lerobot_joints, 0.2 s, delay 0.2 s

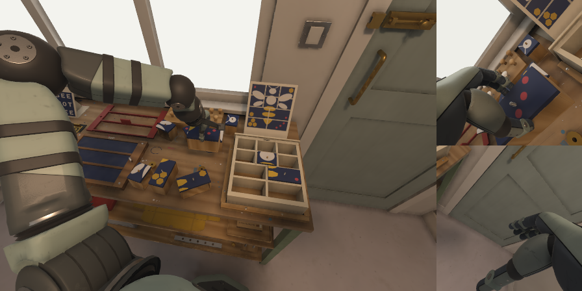R joints 153 -12 -60 123 -57 -9 -17, 429 -356 262, 0 0 -100, 100 0 0, 81, tips 13 -10 103, 18 89 104, 3 90 105, -11 90 102. L joints 143 40 34 116 54 10 -8, 515 279 176, 0 1 -100, -96 -29 0, 50, tips 13 -8 104, 20 -70 105, 5 -70 105, -8 -35 48. Torso joints 700. Base. Head 26 49. Camera 124 35 630, 59 29 -75, 44 -90 0
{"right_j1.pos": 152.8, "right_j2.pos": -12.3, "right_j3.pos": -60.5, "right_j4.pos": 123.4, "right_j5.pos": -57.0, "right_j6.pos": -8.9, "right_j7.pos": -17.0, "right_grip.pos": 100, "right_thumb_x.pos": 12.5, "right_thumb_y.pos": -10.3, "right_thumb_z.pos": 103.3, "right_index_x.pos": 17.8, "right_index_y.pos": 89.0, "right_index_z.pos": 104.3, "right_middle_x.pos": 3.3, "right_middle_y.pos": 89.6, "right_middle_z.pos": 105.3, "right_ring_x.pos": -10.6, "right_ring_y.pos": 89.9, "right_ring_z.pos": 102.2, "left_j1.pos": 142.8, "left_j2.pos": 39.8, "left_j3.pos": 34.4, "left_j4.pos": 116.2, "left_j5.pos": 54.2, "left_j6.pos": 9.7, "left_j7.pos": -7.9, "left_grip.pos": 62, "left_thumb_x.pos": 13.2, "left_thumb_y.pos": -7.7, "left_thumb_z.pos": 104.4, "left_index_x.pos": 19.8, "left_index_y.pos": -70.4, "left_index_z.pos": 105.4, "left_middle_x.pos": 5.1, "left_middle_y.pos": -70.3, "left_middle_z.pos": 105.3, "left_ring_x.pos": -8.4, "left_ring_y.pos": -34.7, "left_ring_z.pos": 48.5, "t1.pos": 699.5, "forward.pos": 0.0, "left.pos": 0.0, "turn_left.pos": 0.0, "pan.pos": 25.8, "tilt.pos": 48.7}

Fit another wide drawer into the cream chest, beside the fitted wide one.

{"right_j1.pos": 152.9, "right_j2.pos": -12.3, "right_j3.pos": -60.5, "right_j4.pos": 123.5, "right_j5.pos": -57.1, "right_j6.pos": -9.0, "right_j7.pos": -17.1, "right_grip.pos": 100, "right_thumb_x.pos": 12.5, "right_thumb_y.pos": -10.3, "right_thumb_z.pos": 103.3, "right_index_x.pos": 17.8, "right_index_y.pos": 89.0, "right_index_z.pos": 104.3, "right_middle_x.pos": 3.3, "right_middle_y.pos": 89.6, "right_middle_z.pos": 105.3, "right_ring_x.pos": -10.6, "right_ring_y.pos": 89.9, "right_ring_z.pos": 102.2, "left_j1.pos": 139.3, "left_j2.pos": 21.6, "left_j3.pos": 43.5, "left_j4.pos": 118.8, "left_j5.pos": 58.9, "left_j6.pos": 7.3, "left_j7.pos": 13.3, "left_grip.pos": 42, "left_thumb_x.pos": 14.2, "left_thumb_y.pos": -29.8, "left_thumb_z.pos": 101.5, "left_index_x.pos": 19.0, "left_index_y.pos": -60.3, "left_index_z.pos": 104.4, "left_middle_x.pos": 5.1, "left_middle_y.pos": -59.2, "left_middle_z.pos": 103.2, "left_ring_x.pos": -8.4, "left_ring_y.pos": -35.5, "left_ring_z.pos": 47.7, "t1.pos": 699.5, "forward.pos": 0.0, "left.pos": 0.0, "turn_left.pos": 0.0, "pan.pos": 25.8, "tilt.pos": 48.7}
